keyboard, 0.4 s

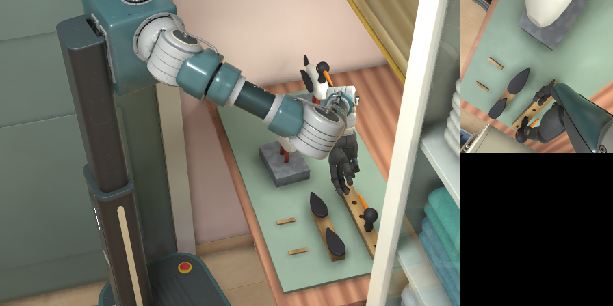R 258 1385 1287, 19 40 -89, -12 91 39, 54, tips 15 12 125, 24 81 125, 7 81 126, -10 41 66, -21 40 59. Base. Camera 2290, -2 70 71, 100 3 0

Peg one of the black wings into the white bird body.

> a15 r3 s23 i16 e15 l10
